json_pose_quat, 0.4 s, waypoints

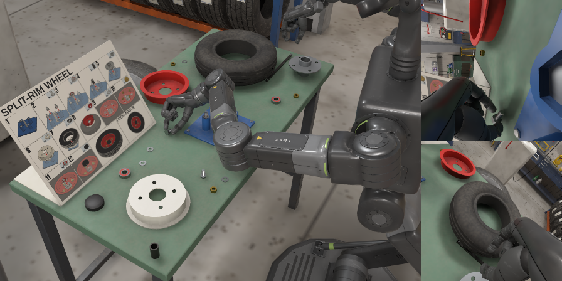R 371 -427 167, 0 0 -100, 100 -1 0, 11, tips 15 28 125, 15 65 125, 6 43 73, -10 40 66, -21 39 60. L 635 13 19, 23 63 -75, -94 34 0, 8, tips 15 -30 124, 16 -63 126, 7 -44 74, -10 -40 66, -21 -39 59. Base. Camera 92 984 940, 29 -69 -66, -92 -38 0
{"right": {"position": [0.371, -0.427, 0.167], "rotation": [0.002, -0.710, -0.704, -0.002], "gripper": 0.011, "thumb": [0.015, 0.028, 0.125], "index": [0.015, 0.065, 0.125], "middle": [0.006, 0.043, 0.073], "ring": [-0.010, 0.040, 0.066], "little": [-0.021, 0.039, 0.060]}, "left": {"position": [0.635, 0.013, 0.019], "rotation": [0.291, -0.536, 0.766, 0.205], "gripper": 0.008, "thumb": [0.015, -0.030, 0.124], "index": [0.016, -0.063, 0.126], "middle": [0.007, -0.044, 0.074], "ring": [-0.010, -0.040, 0.066], "little": [-0.021, -0.039, 0.059]}, "base": [0.000, 0.000, 0.000]}

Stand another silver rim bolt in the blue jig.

{"right": {"position": [0.370, -0.427, 0.167], "gripper": 0.010, "thumb": [0.015, 0.028, 0.124], "middle": [0.006, 0.043, 0.074], "little": [-0.021, 0.039, 0.059]}, "left": {"position": [0.634, 0.012, 0.010], "rotation": [0.291, -0.535, 0.766, 0.204]}}
